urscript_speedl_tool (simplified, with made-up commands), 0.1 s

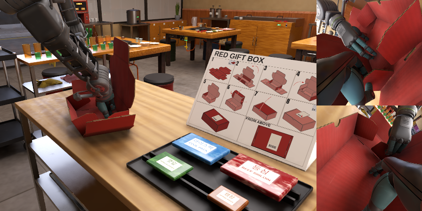R -192 428 940, 22 97 8, -24 -2 97, 96, tips 15 -13 122, 24 106 124, 6 106 125, -10 41 66. L -222 396 1098, 48 86 19, -39 1 92, 0, tips 17 -36 106, 20 -50 107, 6 -45 63, -10 -43 56. Base. Camera 1262, 0 37 93, 100 1 0

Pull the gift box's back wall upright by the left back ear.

right: speedl(in_tool([0.000, 0.000, 0.000, 0.00, 0.00, 0.00]), a=5)
right: rq_move(18)
right: set_thumb([0.000, 0.000, 0.000])
right: set_index([0.000, 0.000, 0.000])
right: set_middle([0.000, 0.000, 0.000])
right: set_ring([0.000, 0.000, 0.000])
left: speedl(in_tool([0.008, 0.000, 0.010, 0.00, 0.00, 0.00]), a=5)
left: rq_move(255)
left: set_thumb([0.000, 0.000, 0.000])
left: set_index([0.000, 0.000, 0.000])
left: set_middle([0.000, 0.000, 0.000])
left: set_ring([0.000, 0.000, 0.000])
set_base([0.000, 0.000, 0.00])
